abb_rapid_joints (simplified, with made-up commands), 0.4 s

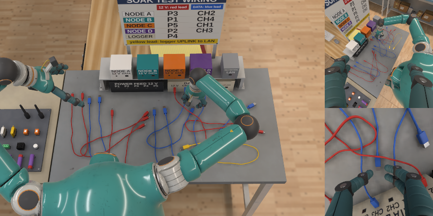R joints 53 87 -46 101 90 -80 -26, 443 -429 903, 5 2 -100, 60 80 4, 25, tips 0 -21 146, 12 20 147, -12 20 147. L joints 129 59 -37 96 -54 96 -71, 295 29 1414, 19 -60 -78, -95 -30 0, 126, tips 0 75 145, 12 -74 147, -12 -74 147. Torso joints 469. Base. Camera -428 -143 2433, 50 -8 -86, -19 -98 -2
T_ROB_R: MoveAbsJ [53.1,87.0,-45.6,100.6,89.6,-80.2,-25.8], v10, fine, tool0;
T_ROB_R: g_MoveTo 24.6;
T_ROB_R: Set_thumb [0.0,-21.4,145.6];
T_ROB_R: Set_index [11.5,20.4,146.8];
T_ROB_R: Set_middle [-11.5,20.1,146.7];
T_ROB_L: MoveAbsJ [128.8,59.4,-37.2,96.1,-54.3,95.6,-70.9], v10, fine, tool0;
T_ROB_L: g_MoveTo 126.1;
T_ROB_L: Set_thumb [0.0,75.1,145.4];
T_ROB_L: Set_index [11.5,-74.0,146.6];
T_ROB_L: Set_middle [-11.5,-74.0,146.6];
Set_torso [469.5];
Set_base [0.0,0.0,0.0];

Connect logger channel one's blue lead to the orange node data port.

T_ROB_R: MoveAbsJ [50.6,86.2,-46.5,101.9,87.6,-77.3,-23.8], v80, fine, tool0;
T_ROB_R: g_MoveTo 24.8;
T_ROB_R: Set_thumb [0.0,-21.2,145.7];
T_ROB_R: Set_index [11.5,20.4,147.2];
T_ROB_R: Set_middle [-11.5,20.2,147.0];
